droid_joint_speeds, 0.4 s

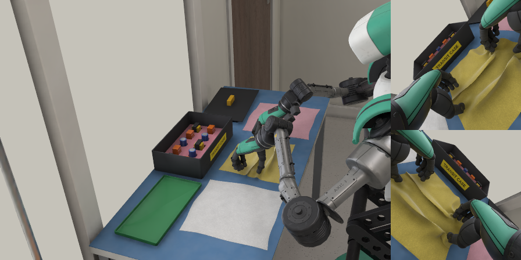R joints 48 43 -46 131 30 -88 48, 471 -93 21, 2 1 -100, 98 22 2, 39, tips 15 19 124, 21 73 126, 4 74 125, -12 75 122, -28 77 109. L joints 58 46 -56 128 35 -82 51, 481 81 20, 2 -1 -100, -96 27 -2, 42, tips 15 -18 124, 21 -75 125, 4 -75 125, -12 -76 122, -28 -78 109. Torso joints 167. Base. Camera 112 1230 849, 38 -78 -49, -92 -39 -8

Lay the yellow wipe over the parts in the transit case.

[-0.01, 0.00, -0.01, 0.00, -0.01, 0.01, 0.00, 0.58, 0.000, 0.000, 0.000, 0.000, 0.003, -0.003, 0.000, 0.000, 0.000, 0.000, 0.000, 0.000, 0.000, 0.000, 0.000, -0.01, 0.00, -0.01, 0.00, -0.02, 0.01, 0.00, 0.56, 0.000, 0.000, 0.000, 0.000, 0.000, 0.000, 0.000, 0.000, 0.000, 0.000, 0.000, 0.000, 0.000, 0.000, 0.000, 0.000, 0.000, 0.000, 0.000]
